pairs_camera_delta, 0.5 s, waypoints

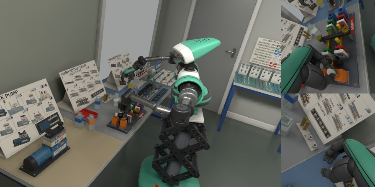R -120 -97 1948, -17 89 42, -98 -9 -20, 16, tips 15 31 125, 24 62 125, 6 62 125, -10 40 66, -21 39 59. L -100 138 1500, -17 89 42, 11 44 -89, 4, tips 16 -33 123, 16 -59 125, 7 -45 63, -10 -43 55, -22 -42 51. Base. Camera 882, 17 -89 -42

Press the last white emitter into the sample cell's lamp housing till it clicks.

R: position x=+0 y=+0 z=+0 grip=-1 thumb thumb_x=+0 thumb_y=+0 thumb_z=+0 index index_x=+0 index_y=-1 index_z=+0 middle middle_x=+0 middle_y=+0 middle_z=+0 ring ring_x=+0 ring_y=+0 ring_z=+0 little little_x=+0 little_y=+0 little_z=+0 | L: position x=-3 y=+11 z=+5 rotation rx=+0.0 ry=+0.0 rz=+0.1 grip=-4 thumb thumb_x=+1 thumb_y=-14 thumb_z=-5 index index_x=+2 index_y=+14 index_z=-5 middle middle_x=+0 middle_y=+0 middle_z=+0 ring ring_x=+0 ring_y=+0 ring_z=+0 little little_x=+1 little_y=+1 little_z=+0 | base forward=+0 left=+0 turn_left=+0.0
